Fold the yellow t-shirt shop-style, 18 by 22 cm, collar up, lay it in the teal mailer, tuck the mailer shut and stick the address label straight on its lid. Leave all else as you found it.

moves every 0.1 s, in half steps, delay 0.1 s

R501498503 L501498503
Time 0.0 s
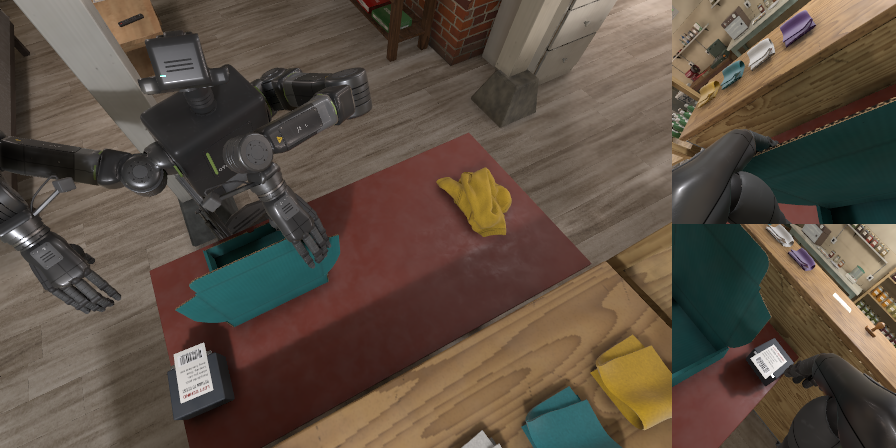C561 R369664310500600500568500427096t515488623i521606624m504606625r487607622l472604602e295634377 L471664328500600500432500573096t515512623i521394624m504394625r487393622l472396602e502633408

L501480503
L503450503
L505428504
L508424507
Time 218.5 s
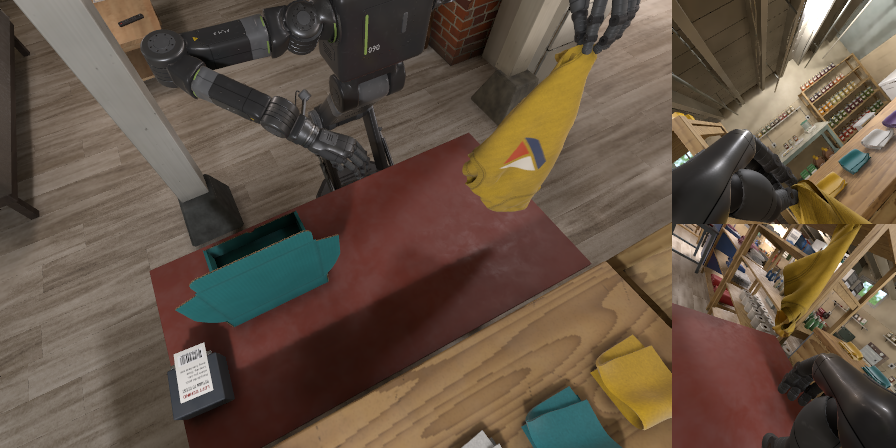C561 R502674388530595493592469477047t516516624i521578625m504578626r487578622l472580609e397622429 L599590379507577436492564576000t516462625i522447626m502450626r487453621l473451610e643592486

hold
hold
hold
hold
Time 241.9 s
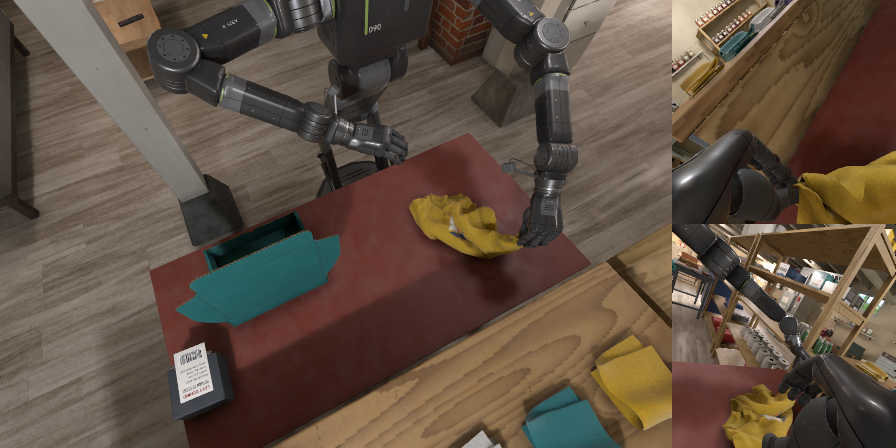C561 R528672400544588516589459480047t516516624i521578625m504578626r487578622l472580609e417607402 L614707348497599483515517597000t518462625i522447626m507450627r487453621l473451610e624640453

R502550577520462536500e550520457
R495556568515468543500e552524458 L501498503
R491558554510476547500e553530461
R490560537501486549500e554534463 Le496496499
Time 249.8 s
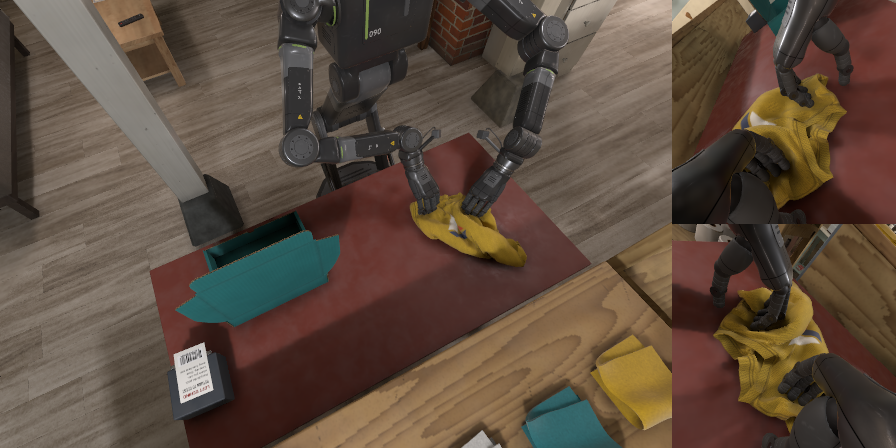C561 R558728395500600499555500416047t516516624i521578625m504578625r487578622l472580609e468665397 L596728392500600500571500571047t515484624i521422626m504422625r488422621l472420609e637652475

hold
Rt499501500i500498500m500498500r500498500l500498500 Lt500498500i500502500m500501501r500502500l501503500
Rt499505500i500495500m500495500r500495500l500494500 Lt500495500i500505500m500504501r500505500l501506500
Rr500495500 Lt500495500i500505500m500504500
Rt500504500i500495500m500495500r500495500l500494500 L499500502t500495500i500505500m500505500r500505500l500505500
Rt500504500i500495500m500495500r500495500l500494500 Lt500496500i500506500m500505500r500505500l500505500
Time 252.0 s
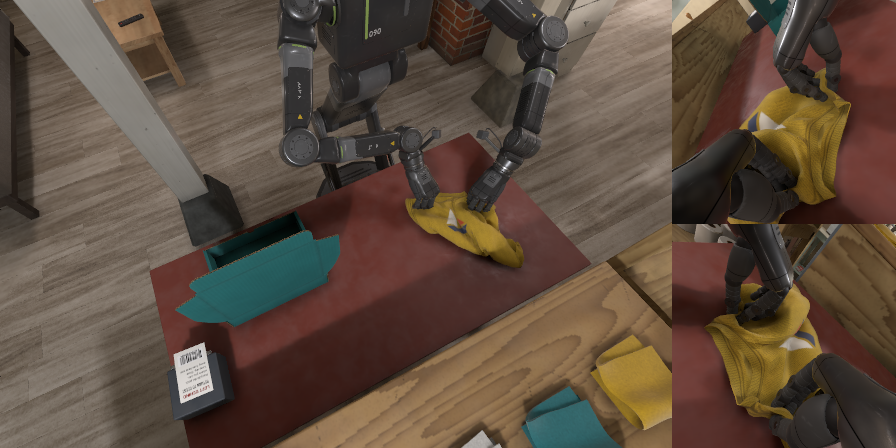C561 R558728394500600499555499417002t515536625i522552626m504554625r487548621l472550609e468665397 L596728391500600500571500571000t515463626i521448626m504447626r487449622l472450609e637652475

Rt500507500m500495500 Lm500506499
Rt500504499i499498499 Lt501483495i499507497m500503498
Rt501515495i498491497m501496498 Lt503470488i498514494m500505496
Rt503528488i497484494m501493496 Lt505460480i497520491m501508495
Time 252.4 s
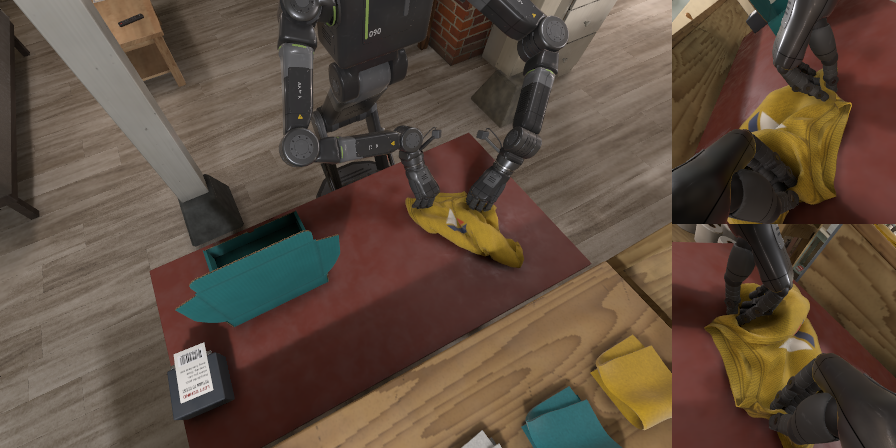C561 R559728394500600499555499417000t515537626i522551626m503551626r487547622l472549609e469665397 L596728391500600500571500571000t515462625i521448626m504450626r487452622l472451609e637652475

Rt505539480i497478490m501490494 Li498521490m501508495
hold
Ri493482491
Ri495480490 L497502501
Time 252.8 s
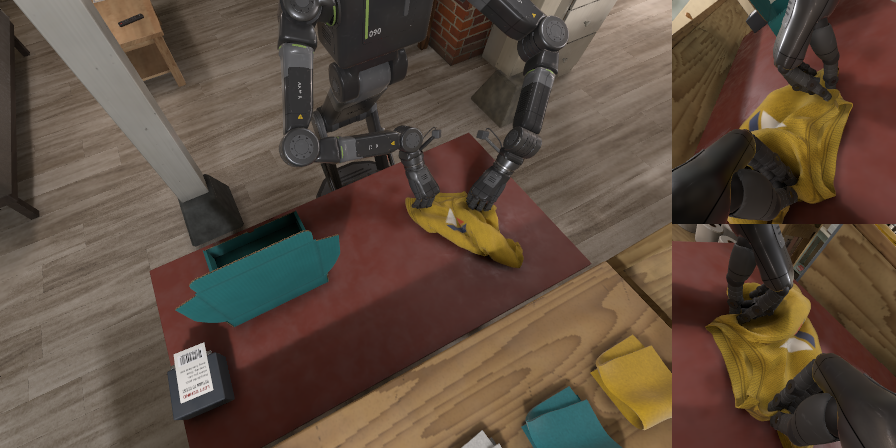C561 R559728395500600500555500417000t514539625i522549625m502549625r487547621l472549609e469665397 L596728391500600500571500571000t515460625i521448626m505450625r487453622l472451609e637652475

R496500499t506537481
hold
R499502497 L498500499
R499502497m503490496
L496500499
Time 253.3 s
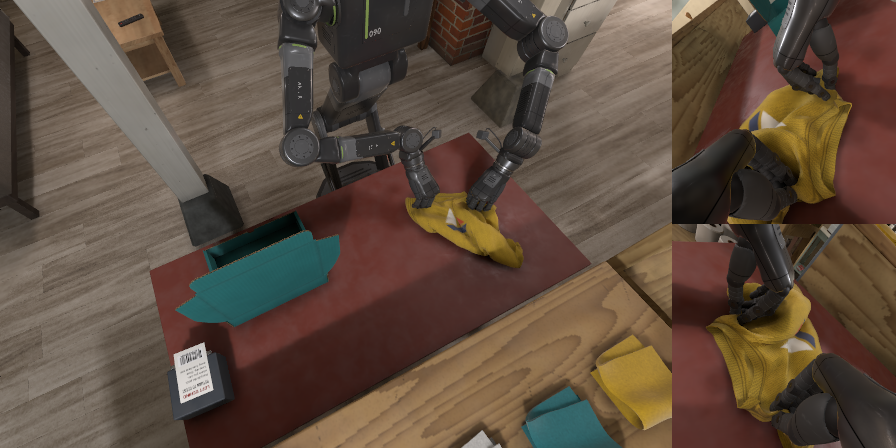C561 R559728395500600500555500417000t514540625i522549625m502549625r487547621l472549609e469665397 L596728391500600500571500571000t515460625i521448626m505450625r487453622l472451609e637652475

R497500497m503490495
Rt506537481
R499502497
L496500499
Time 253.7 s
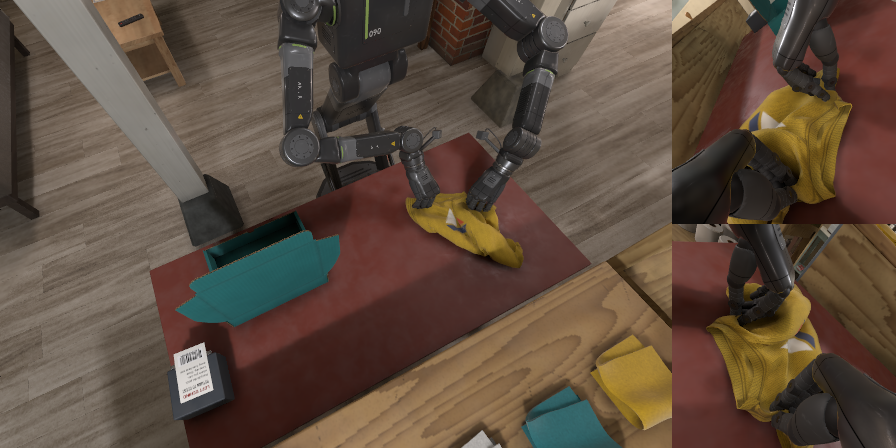C561 R559728394500600500555500417000t514540625i522549625m503549625r487547621l472549609e469665397 L596728391500600500571500571000t515460625i521448626m505450625r487453622l472451609e637652475

R499502497
hold
R499500497
L496502499
R499502497 Le499494496
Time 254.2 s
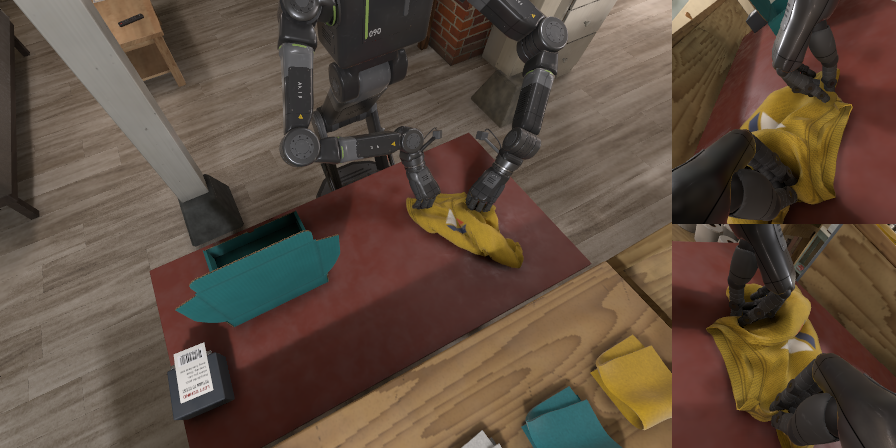C561 R559728394500600500555500417000t514540625i522549625m503549625r487547621l472549609e469665396 L595728391500600500571500571000t515460625i521448626m505450625r487453622l472451609e637652474

R499502497
hold
hold
R496484499e497504491 L498474506500490500500e520492511
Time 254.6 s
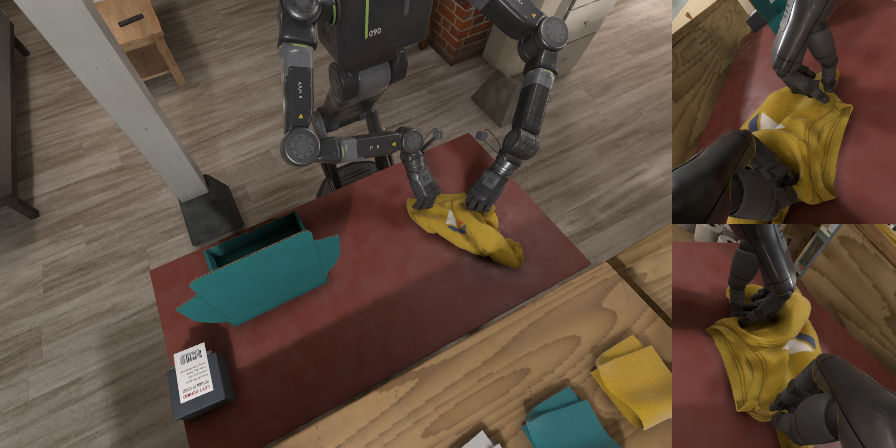C561 R559728394500600500555500416000t514540625i522549625m503549625r487547621l472549609e469665397 L595728390500600500571500571000t515460625i521448626m505450625r487453622l472451609e637652474

R494468498 L498448508500480500500
R492452498 L495430509498472499500
R494444500 L494426511498470499500
R492442499 L493432515497468501500
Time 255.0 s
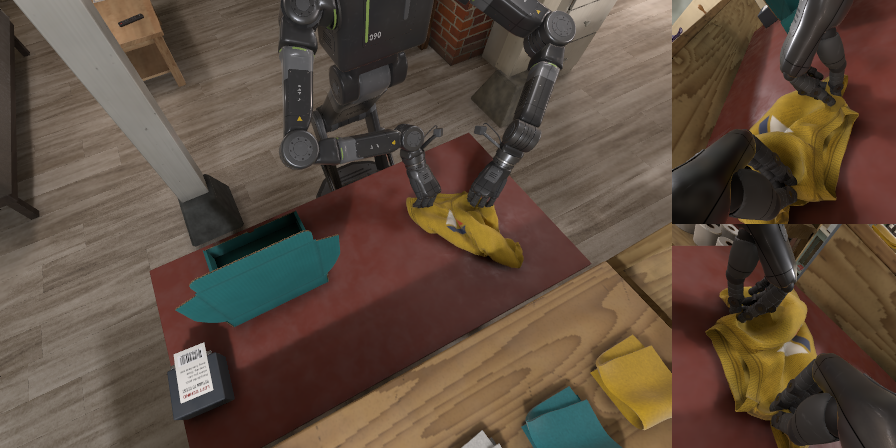C561 R559722393500600500555500416000t514540625i522549625m503550625r487547621l472549609e468664394 L595719391500600500561500579000t515460625i521448626m505450625r487453622l472451609e642646477

R489444496498498499500 L493436515497468501500
R488440492496496499500 L491436514495466503500m500509495
R486440491495494496500e480466483 L491436516495464503500
R485440489495494496500 L492442516495464503500
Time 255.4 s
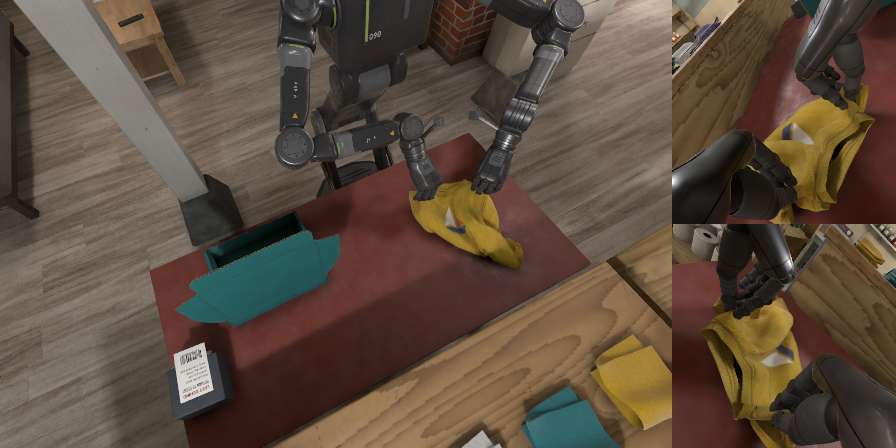C561 R557712392501600498556498417000t514540625i522549625m503550625r487547621l472549609e465659392 L594707394499600497543503590000t515459625i521448626m504450625r487453622l472451609e646643483

R483442486495492496500 L491448516495466503500
R484446484495494496500 L491458516496468501500
R484450484497494497500 L491464516496468501500
R484452484497496497500 L493472515497470501500e501502504
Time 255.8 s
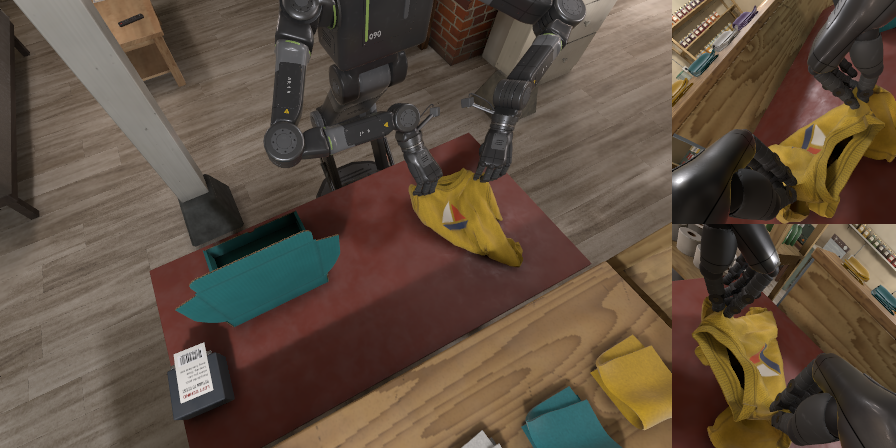C561 R554701389504600495560494420000t514540625i522549625m503550625r487547621l472549609e460653389 L592698397499600493521507597000t514459625i521448626m504450625r487453622l472451609e646644486

R484458484496496499500 L493478515497474503500e501502503
R489472490 L495486509497484501500
R495488496498498499500
hold
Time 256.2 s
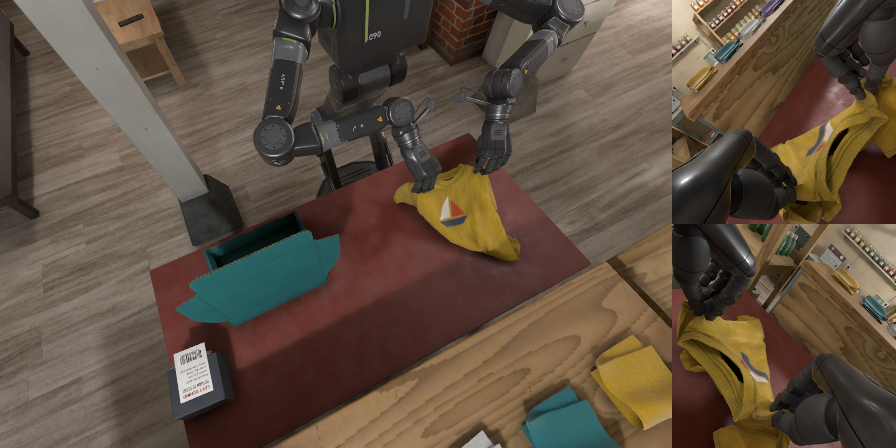C561 R552695386505600493562492422000t514540625i522549625m503550625r487547621l472549609e457650388 L591694399499600491507509599000t514459625i521448626m504450625r487453622l472451609e647644486

R499498502
hold
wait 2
L495498503
hold
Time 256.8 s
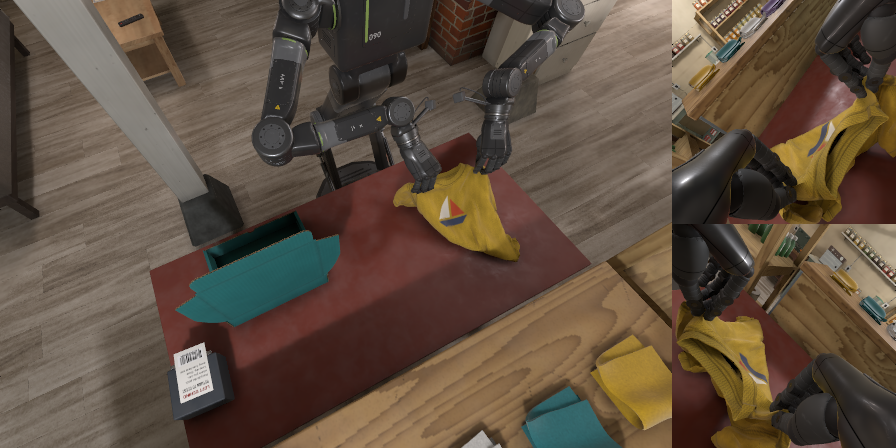C561 R552694386505600493562491422000t514540625i522549625m503550625r487547621l472549609e457650388 L591694399499600491507509599000t514459625i521448626m504450625r487453622l472451609e647644486

hold
hold
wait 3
R499476496498500499500e502498492 L499474502498496499500e504500495
R501452492497502497500 L499450502496492499500
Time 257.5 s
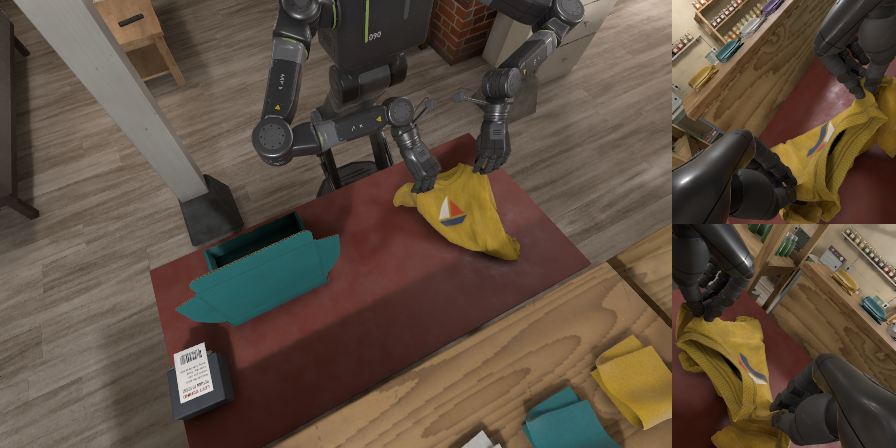C561 R552694386505600493562491422000t514540625i522549625m503550625r487547621l472549609e457650388 L591693399499600491506509599000t514459625i521448626m504450625r487453622l472451609e647644486

R500434487 L499434502496488499500
R499430489497502497500 L499430504496488501500
R497430489495502496500 L499430504496486501500
R497428489495502496500 L501426503494486500500
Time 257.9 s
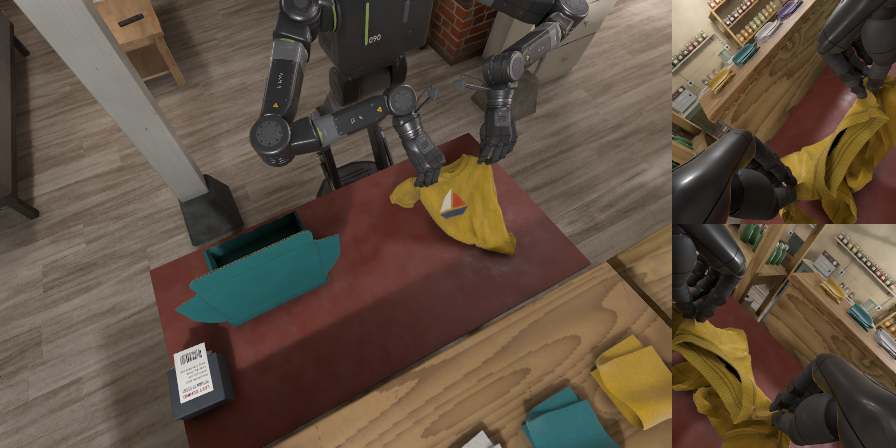C561 R552681384507599490561488421000t514540625i522549625m503550625r487547621l472549609e457646386 L591681399500599488498512599000t514459625i521448626m504450625r487453622l472451609e648641484

R497422491495502496500e504460487 L499422502494486500500
R498418493495502496500e506456487 L499418502494486498500e501464484
R496416494495504496500e508456488 L499416504494486498500e502460482
R495412496495504496500 L501410504492486498500
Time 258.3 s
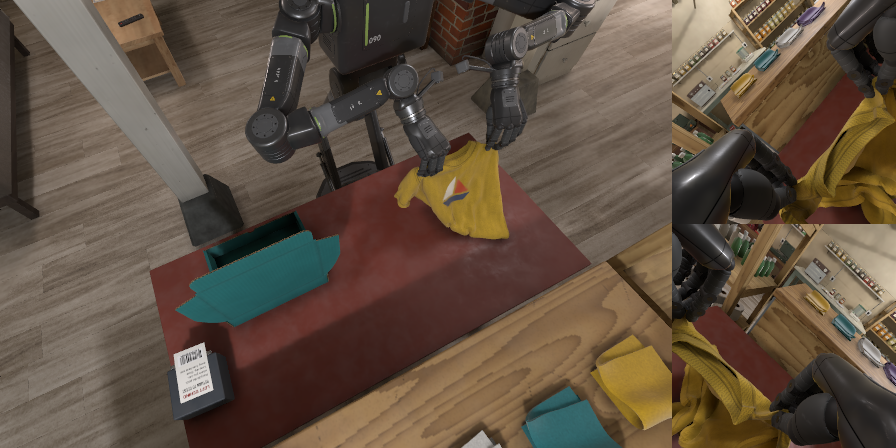C561 R552666382510599487559483421000t514540625i522549625m503550625r487547621l472549609e458638383 L591665399502599484489516598000t514459625i521448626m504450625r487453622l472451609e648634481

R494412500493502496500 L500414506492488499500
R493408502493502496500 L499410508492490499500
R493410502493502496500 L498410508492492498500
R493412502493504496500 L497410510492492498500
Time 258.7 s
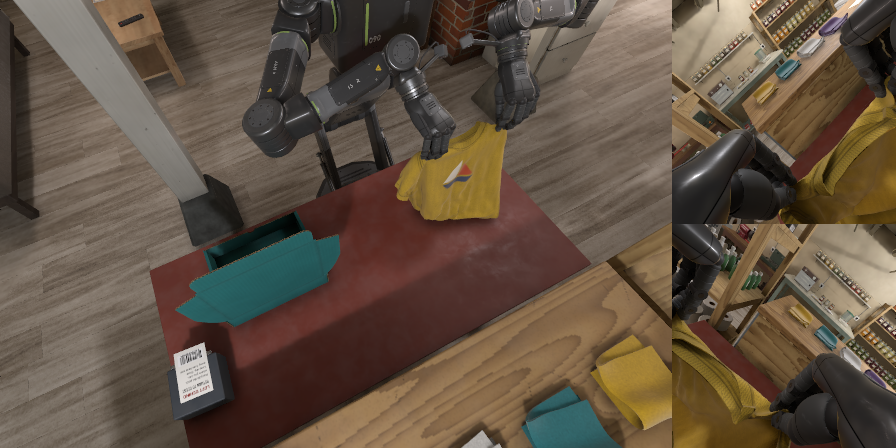C561 R551649381512598482557479421000t514540625i522549625m503550625r487547621l472549609e460630382 L592649400504598479482522596000t514459625i521448626m504450625r487453622l472451609e648628479

R492414504493502496500e508452494 L496414511492492498500e496452486
R492416504493502496500e508452496 L496418513492492498500
R492420506493502496500 L493422515492492498500
R493424508495502496500 L493426515494492498500
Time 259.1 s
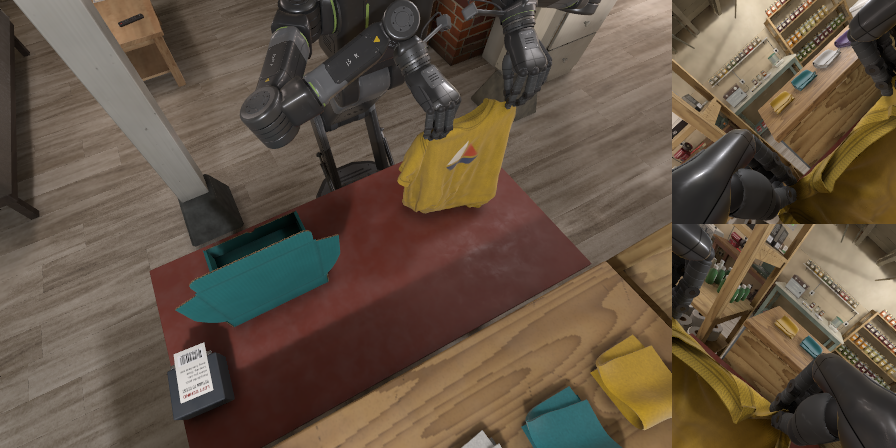C561 R550633381515596478555473421000t514540625i522549625m503550625r487547621l472549609e461622381 L591633401507596474477527594000t514459625i521448626m504450625r487453622l472451609e647618476

R489432515496502499500 L492432518496494499500
R487434521496500499500 L491434522496496499500
R485438527497500497500e494446504 L487436527496496499500
R485444527497500497500e487440506 L487444527496496499500
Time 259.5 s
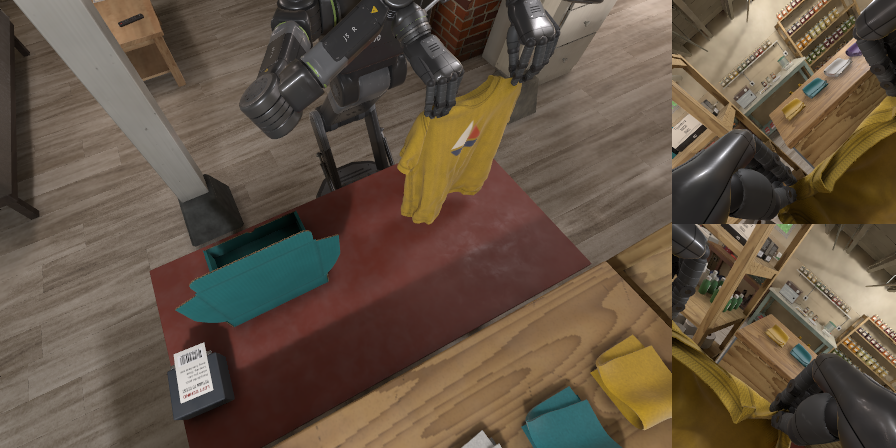C561 R548621385516596475554471421000t514540625i522549625m503550625r487547621l472549609e463614381 L590621405508596471475530592000t514459625i521448626m504450625r487453622l472451609e645612474

R487462519e489454507 L489462520
R492482510
L499500502
R500496500
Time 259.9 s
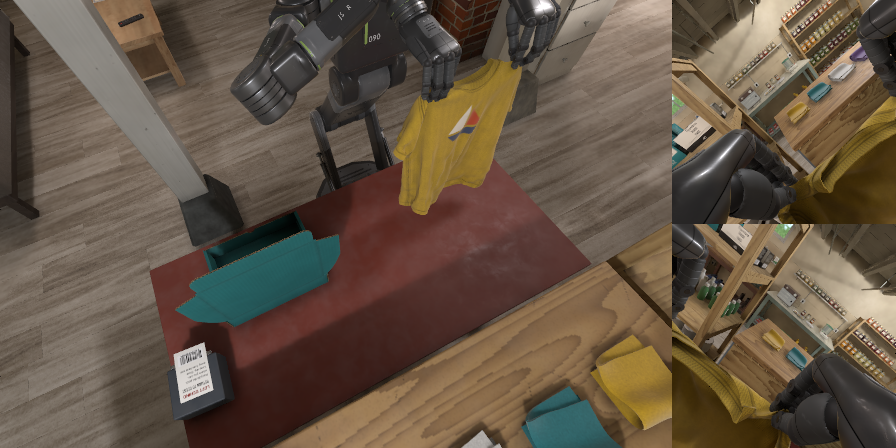C561 R546617387517595475554469421000t514540625i522549625m503550625r487547621l472549609e461608382 L588616407509595471474531592000t514459625i521448626m504450625r487453622l472451609e645608473

hold
hold
hold
hold
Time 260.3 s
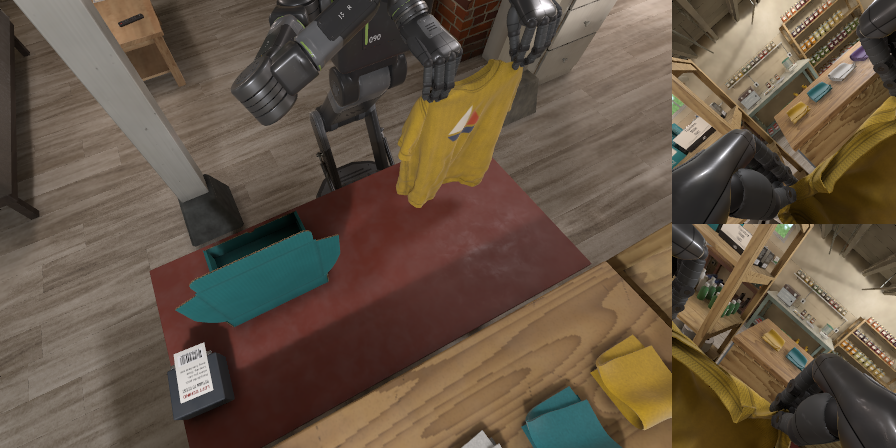C561 R546616387517595475554469421000t514540625i522549625m503550625r487547621l472549609e461608382 L588616407509595471474530592000t514459625i521448626m504450625r487453622l472451609e645608473

hold
hold
hold
hold
